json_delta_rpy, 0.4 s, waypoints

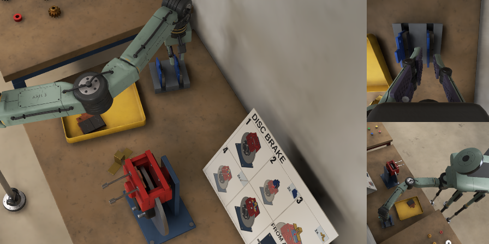R 789 344 118, 1 0 -100, 96 28 1, 20. Base. Camera 857 -844 1722, -2 51 -86, 100 6 2

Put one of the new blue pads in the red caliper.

{"arm": {"position": {"x": 0.3, "y": 0.2, "z": -15.7}, "rotation": {"roll": 0.0, "pitch": -0.2, "yaw": -0.1}}, "base": {"forward": -0.3, "left": -0.1, "turn_left": 0.0}}
